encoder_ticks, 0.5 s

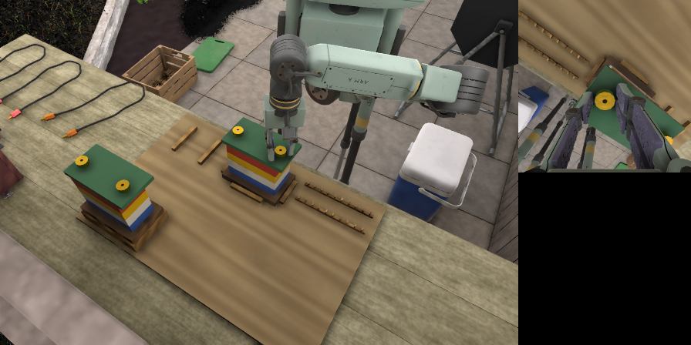R joints -57 115 56 126 50 99 -96, 515 -91 179, 0 0 -100, 29 -96 1, 34. Torso joints 616. Base. Camera 1076 -22 824, -59 -13 -80, -21 98 0
1400,3355,2689,3477,2619,3177,950,34,616,0,0,2048

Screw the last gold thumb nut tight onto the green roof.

1367,3401,2705,3476,2593,3135,279,34,617,0,0,2048
